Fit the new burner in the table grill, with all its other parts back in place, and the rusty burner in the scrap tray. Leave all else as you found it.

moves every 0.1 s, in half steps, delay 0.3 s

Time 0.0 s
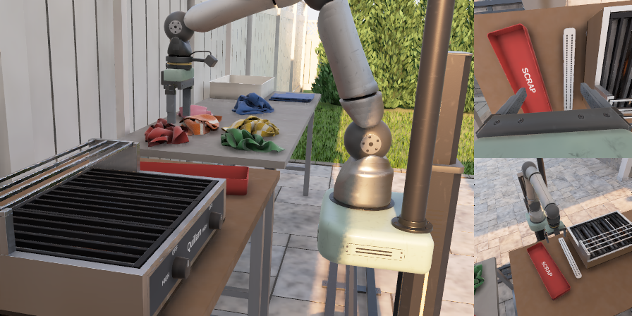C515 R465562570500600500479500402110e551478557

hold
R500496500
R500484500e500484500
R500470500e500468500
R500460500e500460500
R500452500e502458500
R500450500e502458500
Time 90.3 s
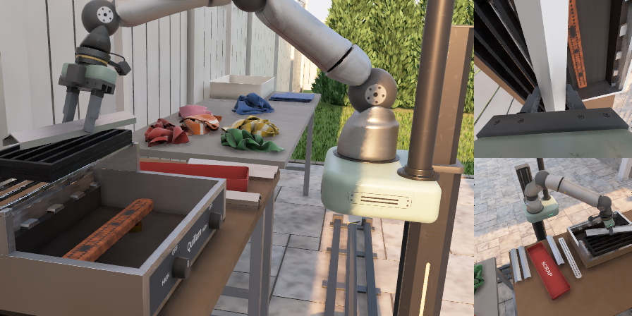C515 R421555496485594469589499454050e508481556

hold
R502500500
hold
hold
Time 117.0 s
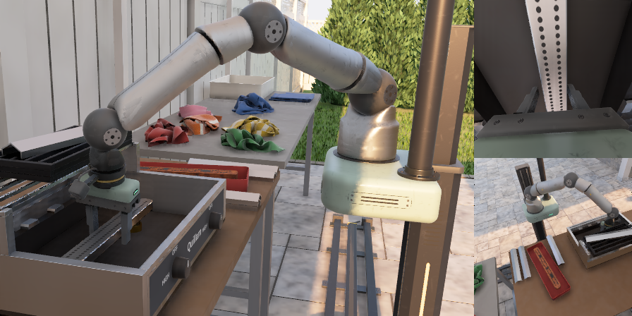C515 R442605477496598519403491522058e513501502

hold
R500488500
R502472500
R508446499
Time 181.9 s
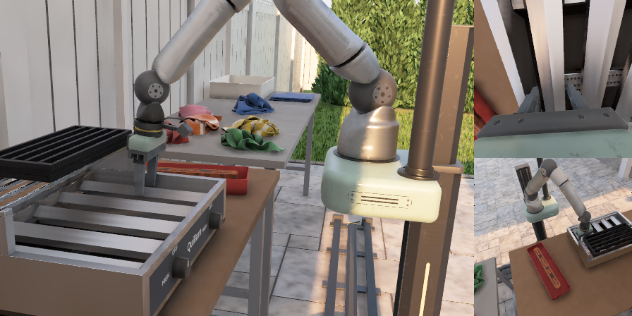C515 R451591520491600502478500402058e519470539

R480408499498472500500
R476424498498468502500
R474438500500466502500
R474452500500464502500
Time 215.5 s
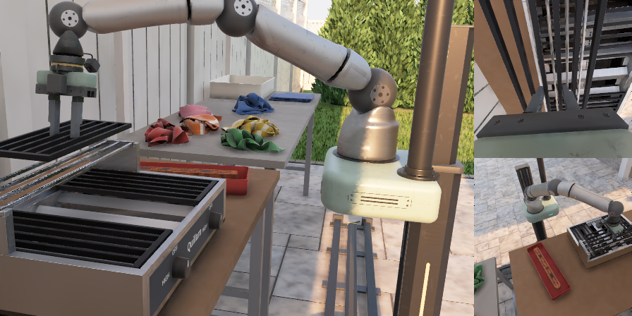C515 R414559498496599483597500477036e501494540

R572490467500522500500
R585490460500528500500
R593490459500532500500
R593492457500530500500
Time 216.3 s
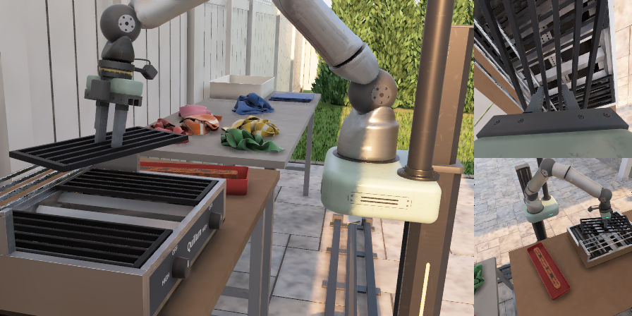C515 R442560485490598486582500443036e519471539

R580500464500532498500
R574504469500532498500
R566508469500532500500
R556512474500532500500
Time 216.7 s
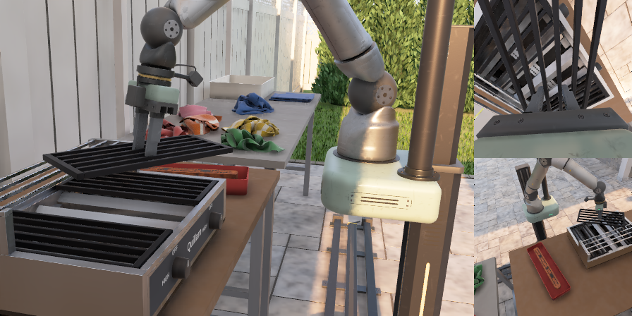C515 R461562476486598489563500422036e531462533

R547516479500532500500
R529522488500532500500
R512530495500532500500
R492534503498534500500
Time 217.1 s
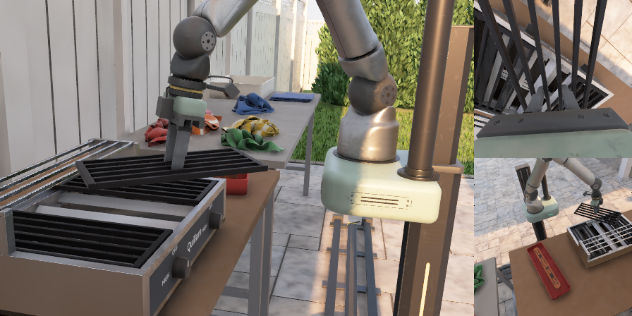C515 R475566470484598493540500408036e540458526

R476534506498534500500
R453530511500532500500
R433526517500532500500
R415518522500528500500
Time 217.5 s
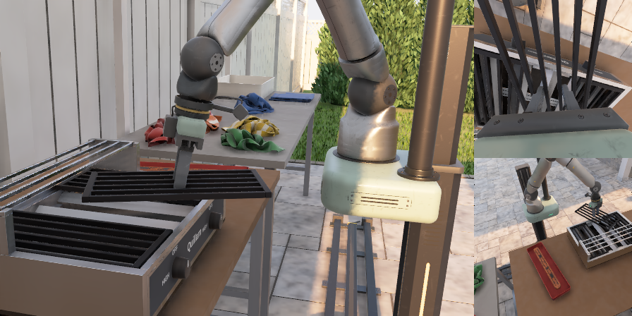C515 R476575469483598498513500401036e540461519

R407510523500524502500
R409502521498518502500
R423496520498512502500
R441490516500508502500
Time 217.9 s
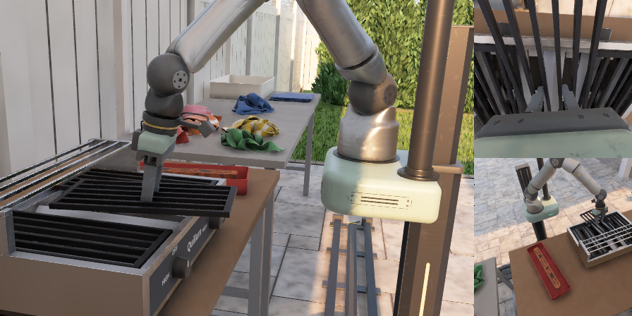C515 R460582473484599502489500401036e531470514

R459490509500506504500
R478490504
R494488502
R500488500500500500500
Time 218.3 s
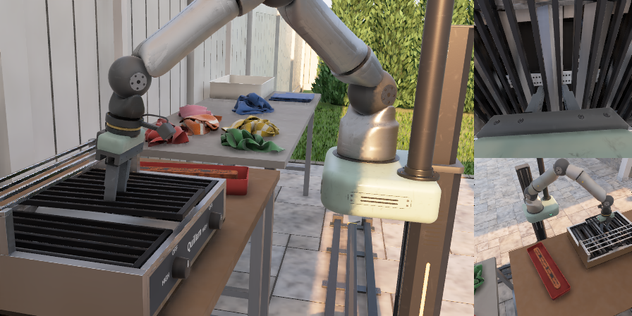C515 R444583476484599503479500402036e521479514

hold
hold
hold
R502500500502500502500
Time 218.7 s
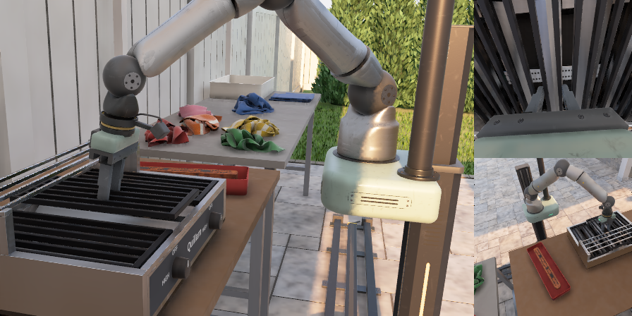C515 R442583477484599503478500402036e520480514

R502508500502502502500
R502512500
R502508500
R500506500
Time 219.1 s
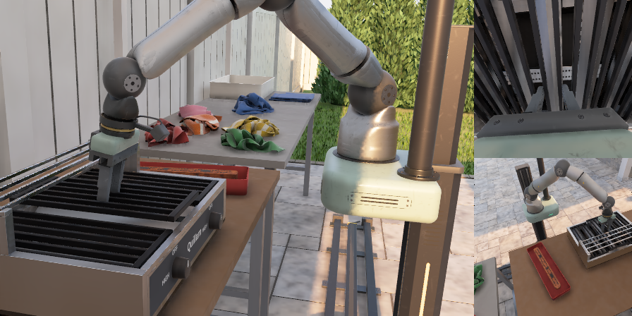C515 R442584477483598504478500402036e520481514

R502506500
R502500500
R502494500
hold
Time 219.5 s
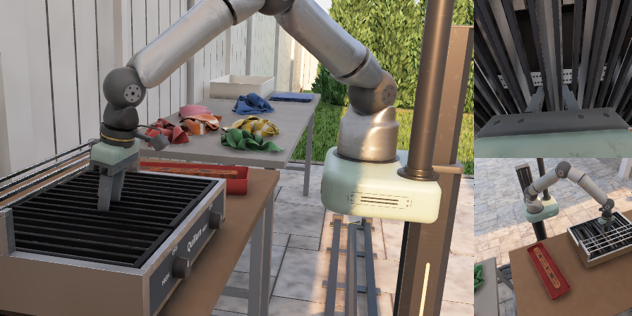C515 R442588477483598504477500403036e519483513

hold
R500500502500500500510
hold
hold
hold
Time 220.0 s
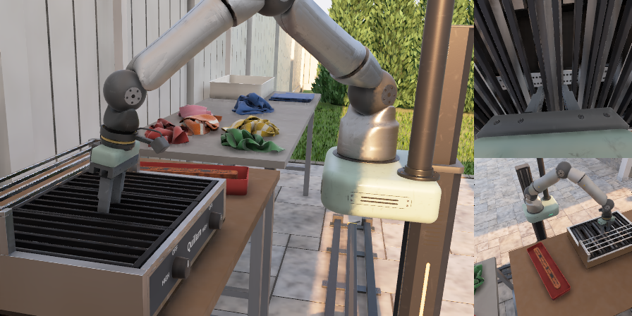C515 R442589477483598504477500403036e519483512

R502504500
hold
hold
hold
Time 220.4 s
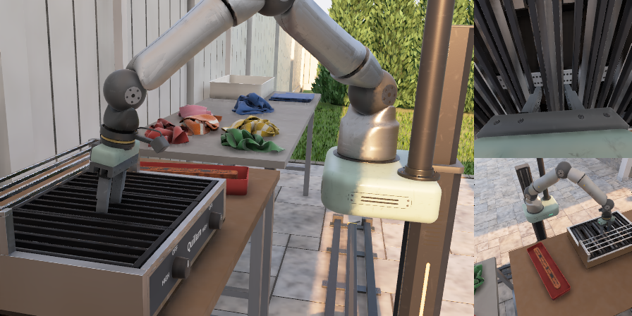C515 R442589477483598504477500403046e518483512

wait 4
R500488500
R502472500
R516452497500500498500
R531436492500500496500
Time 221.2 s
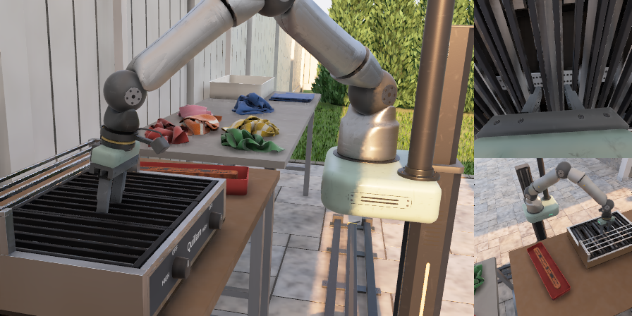C515 R442589477483598504477500403046e518483512

R547424489498500496500
R559422488498500494540
R563420485500500494540
R563422483500500494540
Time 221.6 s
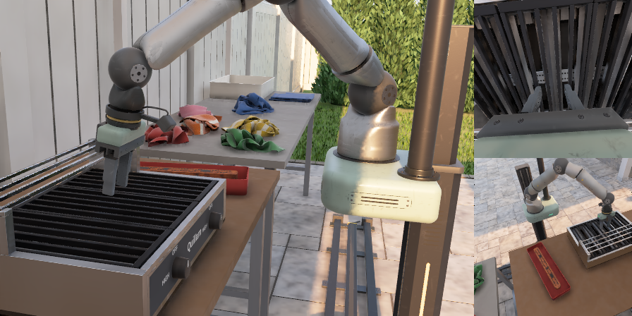C515 R447577475485599504477500403046e523477514

R557430486500500494514
R547442491500500494500
R535458491
R524472494500500496500
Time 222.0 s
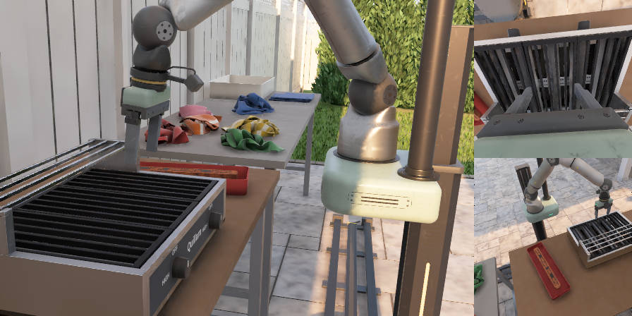C515 R461560472488599502478500403086e534465518

R512486497
R502494500
hold
R500500500
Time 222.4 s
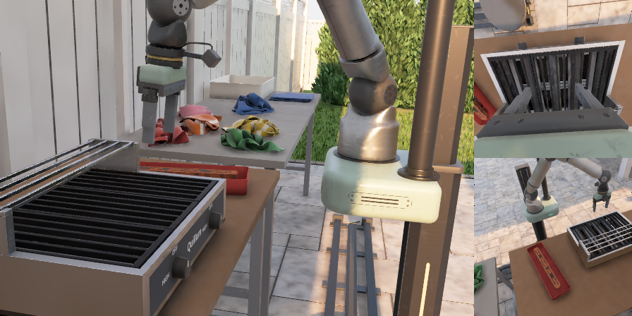C515 R468551471491600502478500403089e540460520

hold
hold
hold
hold
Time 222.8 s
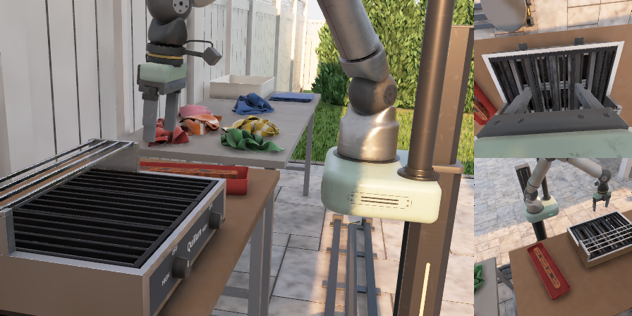C515 R468551471492600502478500403089e540460520

hold
hold
hold
hold
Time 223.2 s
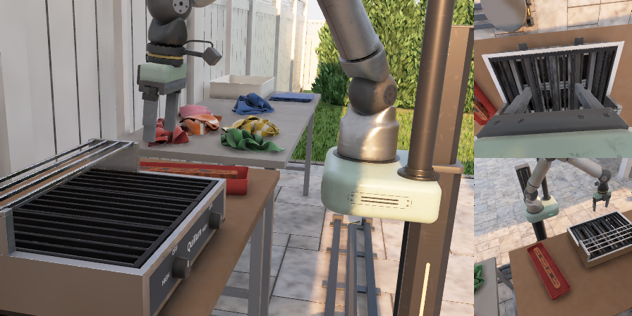C515 R468551471492600502478500403089e540460520

done
